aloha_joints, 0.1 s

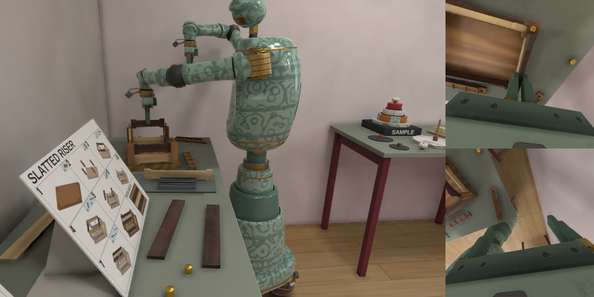R joints 166 63 -147 119 -96 106 -172, 361 -344 372, 0 -1 -100, -1 -100 1, 110. L joints 84 -6 -89 50 112 -102 105, 536 -46 141, 0 0 -100, 29 -96 0, 7. Torso joints 378. Base. Camera 181 1414 485, -1 -95 -31, -100 0 4
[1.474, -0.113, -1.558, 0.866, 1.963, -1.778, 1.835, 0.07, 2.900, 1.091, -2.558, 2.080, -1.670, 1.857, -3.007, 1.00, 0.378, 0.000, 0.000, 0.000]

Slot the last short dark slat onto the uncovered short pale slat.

[1.472, -0.114, -1.558, 0.864, 1.958, -1.774, 1.833, 0.00, 2.900, 1.091, -2.558, 2.079, -1.670, 1.857, -3.007, 1.00, 0.378, 0.000, 0.000, 0.000]
